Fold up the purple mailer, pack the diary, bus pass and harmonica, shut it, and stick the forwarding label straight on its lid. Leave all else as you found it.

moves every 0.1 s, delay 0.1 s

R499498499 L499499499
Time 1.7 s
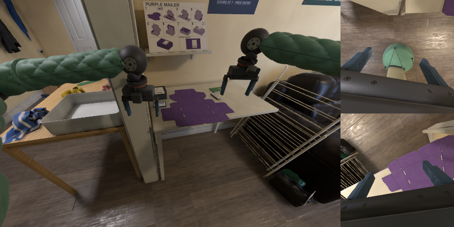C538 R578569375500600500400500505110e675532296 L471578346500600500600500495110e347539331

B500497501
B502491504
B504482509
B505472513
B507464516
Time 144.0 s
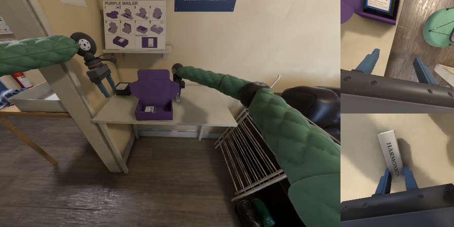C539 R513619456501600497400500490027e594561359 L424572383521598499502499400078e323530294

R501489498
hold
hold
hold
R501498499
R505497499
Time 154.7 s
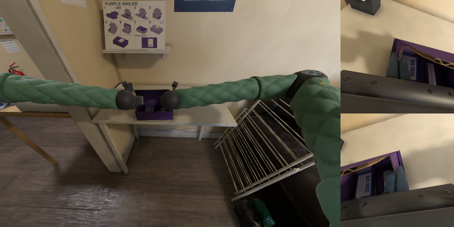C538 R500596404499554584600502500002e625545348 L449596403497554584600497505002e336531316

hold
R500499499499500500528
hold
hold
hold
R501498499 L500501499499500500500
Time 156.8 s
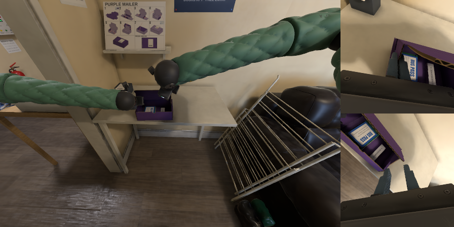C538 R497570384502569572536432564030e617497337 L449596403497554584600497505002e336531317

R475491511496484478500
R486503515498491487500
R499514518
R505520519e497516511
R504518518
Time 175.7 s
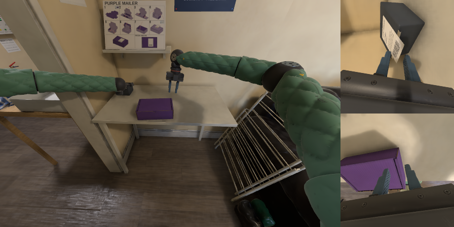C539 R504595428488598482599514506035e607540354 L398603460461550578498584445030e343533324

L497503508e510504511
L499500502
hold
R500498499
hold
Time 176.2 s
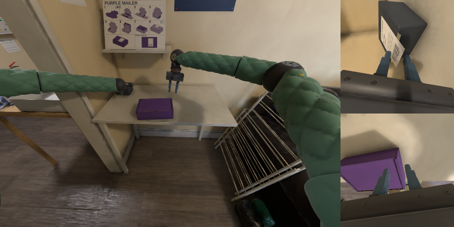C539 R504594428488598482599514506035e607540354 L396605464461550578498584445030e344534326

hold
L501498499500500500470
hold
hold
hold
hold
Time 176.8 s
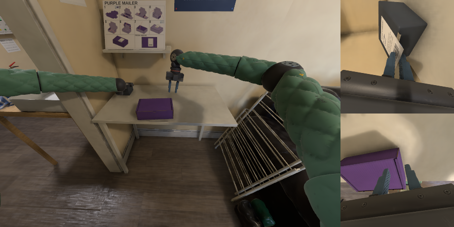C539 R504594428488598482599514506035e607540354 L396605464461549578498584446007e344534326

hold
L500498494
L500482488
L500466483e496486492
L501453484e497482492
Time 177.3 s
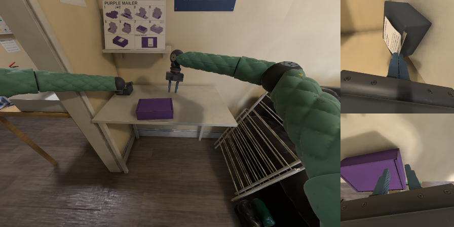C539 R503595428488598482599514506035e606540354 L396601462461549578498585447000e343533323

L506455484e499486495
L513464482e502487498
L523475481
L531487479500499501500
L536495477500498500500
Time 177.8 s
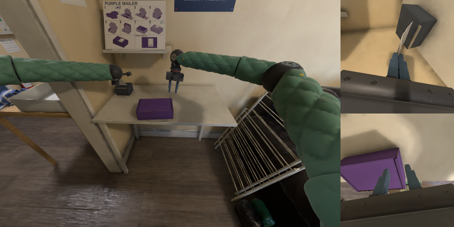C538 R504594428488598482599514506035e607540355 L402581453462549578498584446000e340524318

L537498477499498500500e517495517
L537498477499498500500e519494518
L539497476500498500500e520495519
L537499477499498500500e521497520
L539499477499498500500e523496521
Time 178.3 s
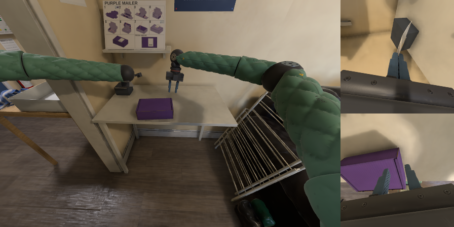C539 R504594428488598482599514506035e607540354 L421580441459550576499584445000e346520324

R501499499 L538499477e523496520
L538498476500498500500e525497521
L537498476499498500500e526497521
L538499477499498500500e528497522
L537498477499498500500e528498521
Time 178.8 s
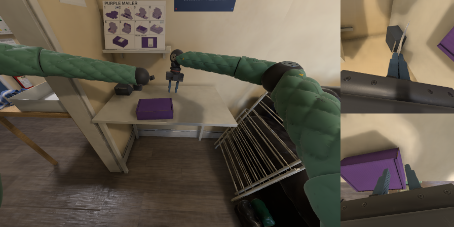C539 R503595428488598482599514506035e606540354 L442580428456551574501583444000e357516332

L538498477e530499521
L539499476499498501500e532499522
L538498477e533499521
L538498477500498500500e532500520
L538499476e533502520
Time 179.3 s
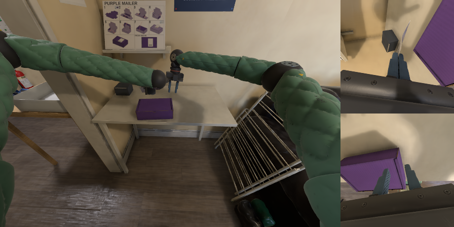C539 R503594428488598482599514506035e606540354 L461580417454552572503582443000e372513342

L535503478e530502518
L531510481
L522511486
L511505493
hold
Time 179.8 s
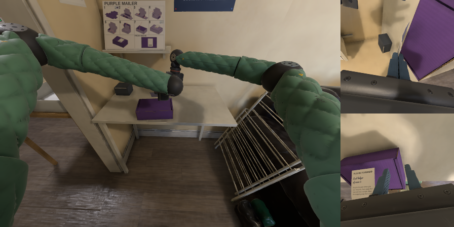C539 R503595428488598482599514506035e606540354 L478584406453552572503582443000e386514350

hold
hold
hold
hold
L500498499
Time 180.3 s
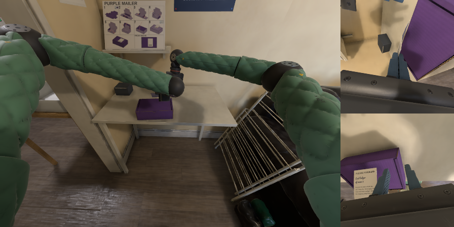C539 R503594428488598482599514506035e606540354 L479584406453552572503582443000e387514350

hold
L500498498
hold
hold
L501502499
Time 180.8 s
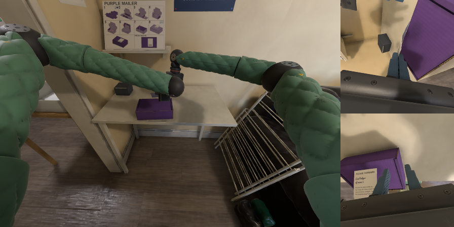C539 R503595428488598482599514506035e606540354 L479584406453552572503582443000e387514350

L500506499
L500507499
R497498498 L500507498
R483500493498500498500 L501508494
R468503488497500495500 L501509491
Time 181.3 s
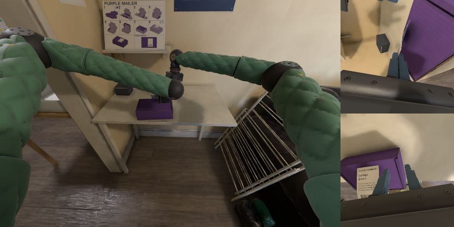C539 R503595428488598482599514506035e606540355 L479587406453552572504582443000e387516351

R459505486497500493500 L500512490
R459506486497500493500 L500515489e504510505
R462509486497500494500 L501515490e504509505
R468512488497500495500 L502514492
R482513493498499497500 L502514494
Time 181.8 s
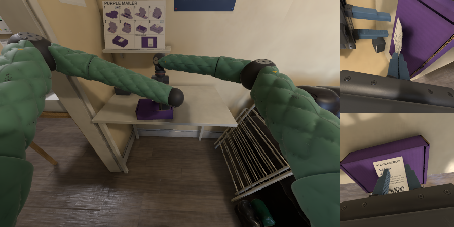C539 R481599421500597476600502505035e587539360 L479595401453552572504582443000e389519353

R496512497 L501512495
R502511499500500500500 L502507497
R501509499
R500505499
L500498498
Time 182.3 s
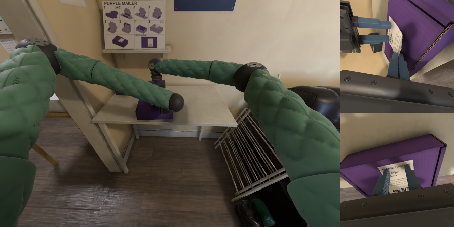C539 R478605420502597474600500506035e581542361 L479600399453552572503582443000e390522354

hold
hold
R501501499 L501498499500500500512
hold
hold
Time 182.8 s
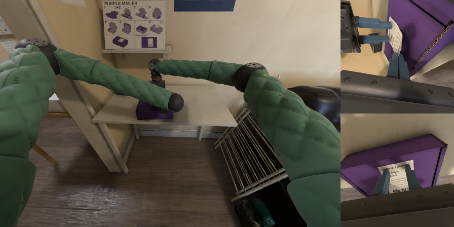C538 R478605420502597474600500506035e581543361 L479600400454552572504582443000e389523354

hold
L501498497
L501497489
L502497479
L502500470500503498500e497501499
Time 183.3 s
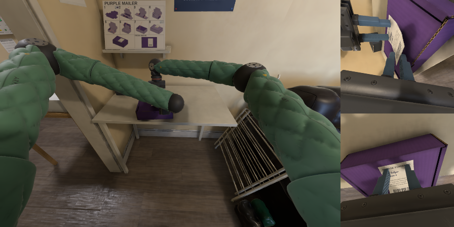C538 R478605420502597474600500506035e581543361 L479600397454552572504582443012e389523354

L503505466500506496500
L502516473500507496500
R501501498 L502527485500507496500
R501501491 L501529500500507495500
R502501483 L500525509500506495500
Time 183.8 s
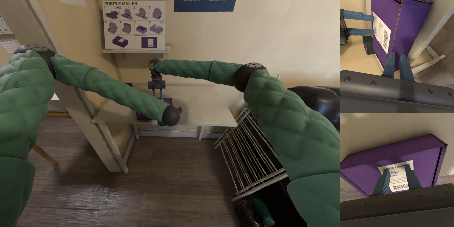C538 R478605420502597474600500506035e581543361 L480607385464554576503582443012e386526354

R502501478 L500513507
R503501477 L501505502500502499500e498503500
R503502478 L501499501500501500500
R502501477
R501501477
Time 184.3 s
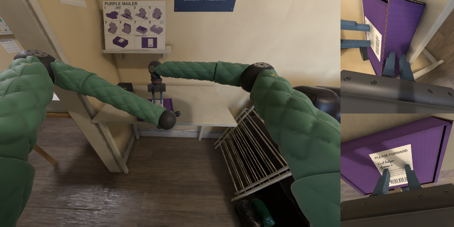C538 R479606410501597475600500506035e587542360 L480614387471555578503582443012e383531353

R501501478
R502501478
R503502477
R502501478e505503499
R502501479e504502499
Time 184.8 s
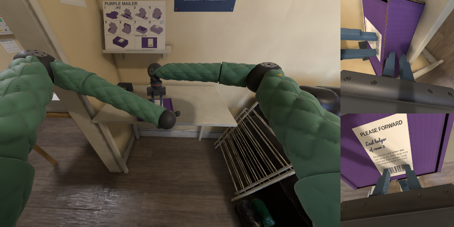C538 R480606399501597475600500506035e593542359 L480614387471555578503582443012e382530353

R501501487
R501501494
hold
hold
R505481499499500500525 L502493483500500500533
R511463500 L501486469499500500500
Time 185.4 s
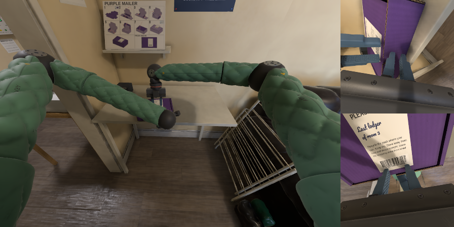C538 R480606395501597475600500506035e594540358 L480614388471555578503582443012e382530353

R524460504 L491472471495500500500e483487489
R536471507 L478461482490500500500e464477475
R543477510 L467459491487499499500e450479465
R543479510 L462465497486499499500e447486461
R545479511 L457467501486500499500e446489456
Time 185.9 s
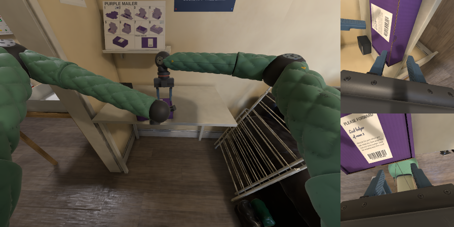C538 R491592397501597474600500506060e605533354 L474601377472563572503576435045e369522344

R544480510 L456471502487500499500e450495456
R544480510 L456472502487500500500e455499458
R541480509 L459474502488500500500e464501463
R526487505 L475483501492500500500
L493493500
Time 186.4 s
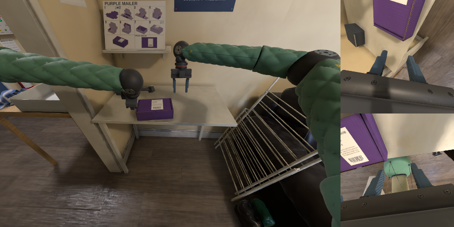C538 R517580404501597474600500506060e621529347 L448584378473581552505555417045e342518319

R502500500
hold
hold
hold
hold
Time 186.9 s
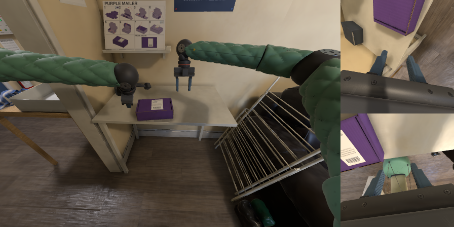C538 R519580404502597474600500506060e622529346 L446583378473582550505553415045e341518317

R501498498 L501498498
R501498498
L501499499
hold
hold
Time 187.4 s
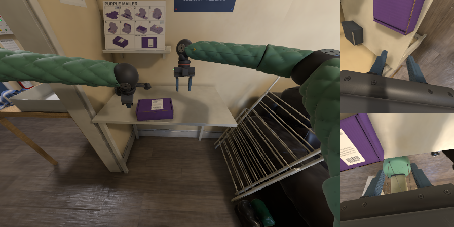C538 R519579404502597474600500506060e623529346 L446582378473582550505553415045e341518317

hold
hold
hold
hold
hold
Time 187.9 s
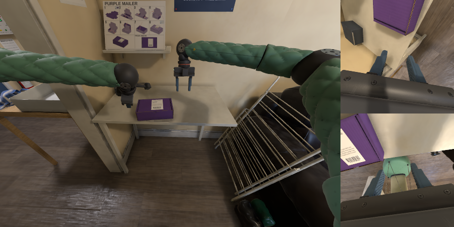C538 R519579404502597474600500506060e623529346 L446583378473582550505553415045e341518317

done
